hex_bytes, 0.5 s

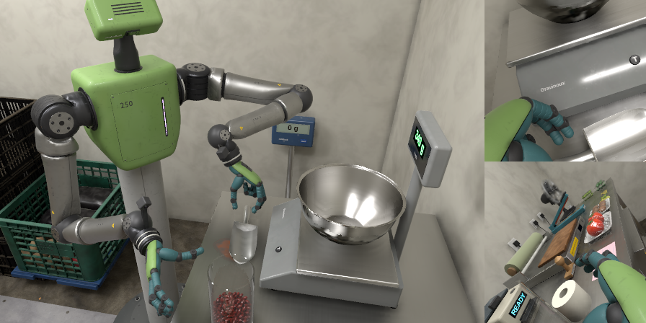R -114 661 574, 94 17 -30, -30 -1 -95, 96, tips 15 -36 107, 21 129 108, 4 130 109, -13 130 106, -30 124 85. L 8 703 881, -15 93 -33, -99 -14 7, 42, tips 15 -18 124, 24 -75 125, 6 -76 125, -10 -40 66, -21 -39 60. Camera 775, 0 53 85, 100 0 0

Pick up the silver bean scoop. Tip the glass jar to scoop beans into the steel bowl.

7717E9B944F87F189F00080D7FD7FE7FF7EC7FE8007F08088008008008008008007A87A2A287D6A1F825904800800800800800800800800800800800800800800800
